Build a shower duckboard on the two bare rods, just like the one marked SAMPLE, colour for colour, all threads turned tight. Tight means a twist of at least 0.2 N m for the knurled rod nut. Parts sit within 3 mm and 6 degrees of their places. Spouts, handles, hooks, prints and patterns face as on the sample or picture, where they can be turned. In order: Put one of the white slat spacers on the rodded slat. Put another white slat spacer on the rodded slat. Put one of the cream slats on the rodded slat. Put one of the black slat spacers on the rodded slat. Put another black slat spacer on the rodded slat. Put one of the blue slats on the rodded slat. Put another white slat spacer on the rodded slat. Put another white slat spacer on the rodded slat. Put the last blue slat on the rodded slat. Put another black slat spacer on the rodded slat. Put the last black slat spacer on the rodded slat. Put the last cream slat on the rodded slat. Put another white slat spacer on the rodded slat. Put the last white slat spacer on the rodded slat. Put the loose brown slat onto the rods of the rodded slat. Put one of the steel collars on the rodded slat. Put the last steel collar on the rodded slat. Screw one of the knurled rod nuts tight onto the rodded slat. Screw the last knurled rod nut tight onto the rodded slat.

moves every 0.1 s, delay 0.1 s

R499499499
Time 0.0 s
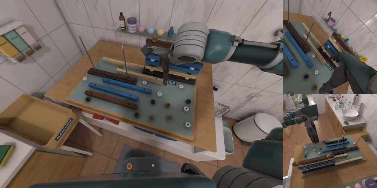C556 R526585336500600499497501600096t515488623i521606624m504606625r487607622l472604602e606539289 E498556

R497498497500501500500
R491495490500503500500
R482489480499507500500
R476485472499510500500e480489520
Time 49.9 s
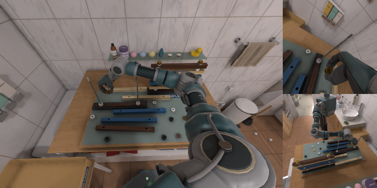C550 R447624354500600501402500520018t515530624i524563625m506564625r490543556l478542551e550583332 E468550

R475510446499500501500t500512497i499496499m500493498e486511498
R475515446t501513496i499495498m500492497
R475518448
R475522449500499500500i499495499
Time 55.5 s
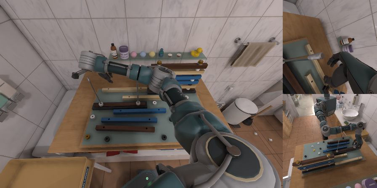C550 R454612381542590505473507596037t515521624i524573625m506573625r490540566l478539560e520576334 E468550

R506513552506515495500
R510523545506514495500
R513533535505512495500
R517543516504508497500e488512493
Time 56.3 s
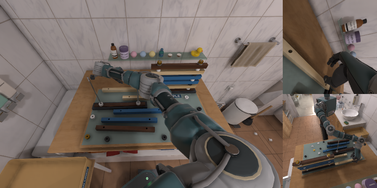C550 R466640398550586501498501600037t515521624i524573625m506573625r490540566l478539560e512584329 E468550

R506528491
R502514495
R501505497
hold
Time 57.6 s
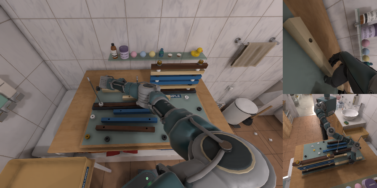C550 R467657396550586501497501600037t515521624i524573625m506573625r490540566l478539560e510592325 E468550

hold
Rt500502500i500498500m500497500
Rt500507500i500493500m500491500
Rt500505501i500494501m500495500
Rt501510498i499496499m500496498r500501499l501500499
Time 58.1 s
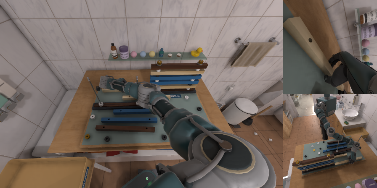C550 R467657396550586501497500600026t515526624i524568625m506567626r490540566l478539560e510592325 E468550

Rt502523493i499490497m500490496r500500497l501500497
Rt504535485i498482494m500482493r500500497
R500496499t504535484i498481494m499481492r500500497l501500497
R499483500r500500497
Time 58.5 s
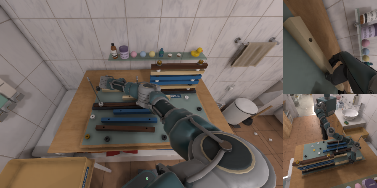C550 R467657396550586501497501600018t516532623i524565625m506565625r490540562l479539557e510592325 E468550

R496468502m499482492r500500497l500500498e502485507
R490457508t504533484r500500497l500500498e492477507
R484453513t503531486i498484494m500484493l500500498
R480451512t503529488i498485495m499485494r500501497l500501498
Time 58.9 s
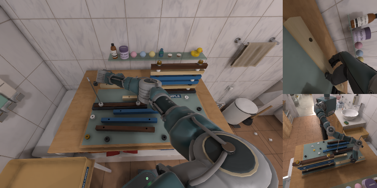C550 R463643400550587501497501600018t516532623i524565625m506565625r490540559l479539554e507584328 E468550

R482449507t502527489i498486495l500501498
R491448497t502525490i498487496m499486495l500501498
R501447486t502524491i498488496m500487495r499501499
R509449479t502523491m500488495l500501499
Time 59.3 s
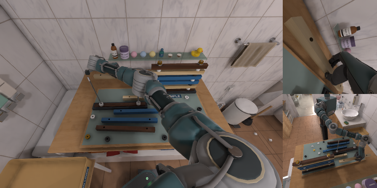C550 R459622400550587501497500600018t516532624i523565625m506565625r490541557l478541552e507576330 E468550

R511450475t501522492r500502499e526486511
R511452472i499489497e523484510
R510452470e519484508
R509454468e514485506
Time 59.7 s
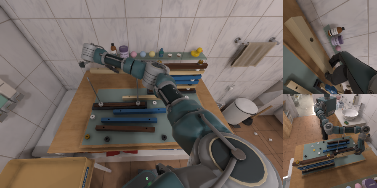C550 R463602389550587502497500600018t516531624i523565625m506565625r490543556l478541551e517570335 E468550

R506455465500500500500e513473507
R502460460e515451507
R499464456
R495473451
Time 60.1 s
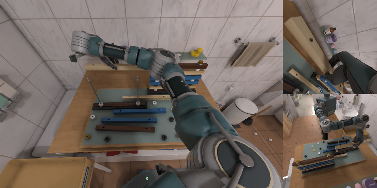C550 R465588375550587502496499600018t516531624i523565625m506565625r490543556l478541551e523555337 E468550

R492483450e497441494
R493493460e495455493
R495501472e496477495
R497504486e496492498
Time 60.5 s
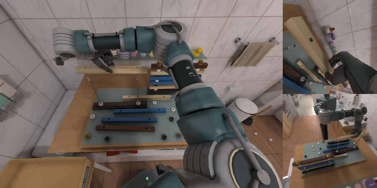C550 R463583359550586502496500600018t516531624i523565625m506565625r490543556l478541551e522536336 E468550

Re498497499
hold
hold
hold
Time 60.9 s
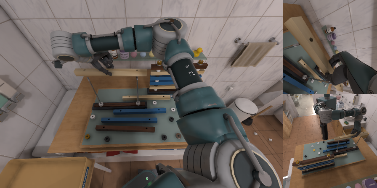C550 R462583358550586501497500600018t516531624i523565625m506565625r490543556l478541551e521536335 E468550

hold
R499499497
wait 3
R500501498500499500500
R500503498500498499500e500496499
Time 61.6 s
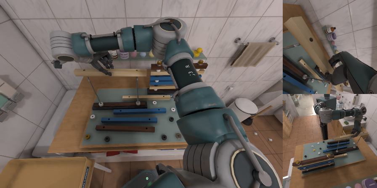C550 R462583358550586501497500600018t516531624i523565625m506565625r490543556l478541551e521536335 E468550

R500504498e500492498
R500503498e499493498
R500504498e500496499
R499504499e499496499
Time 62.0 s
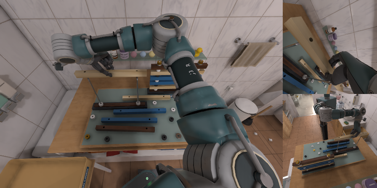C550 R463585358551586502495500600018t516531624i523565625m506565625r490543556l478541551e521533335 E468550

R499505498e499496499
R499505498e497495498
hold
hold
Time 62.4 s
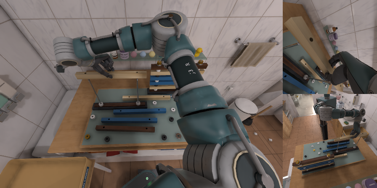C550 R462588358551586502495500600018t516531624i523565625m506565625r490543556l478541551e520531334 E468550

hold
hold
hold
R500516498e498501500
R500534498e494507501
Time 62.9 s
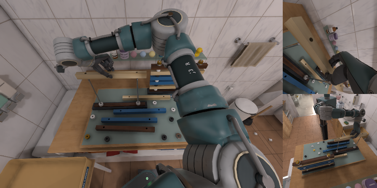C550 R462588358551586502495500600018t516531624i523565625m506565625r490543556l478541551e520531334 E468550

R500549498e492517503
R499554499t500523491m500487494e491526504
R500558498e490531504
R500558498e490533503
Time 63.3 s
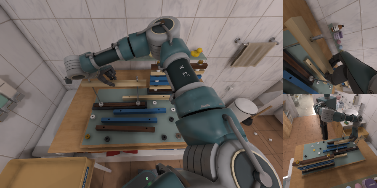C550 R462608358551586502495501600018t515531624i523565625m506565625r490543556l478541551e517540335 E468550

R500557498e488531501
R499557498e490535500
R499554498
R500549498
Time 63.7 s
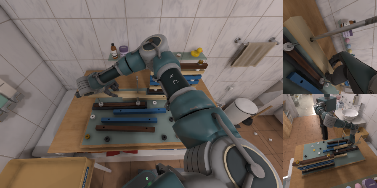C550 R462632358551586502496501600018t515531624i523565625m507565625r490543556l478541551e512554335 E468550

R500536498
R500523498
R500511498
hold
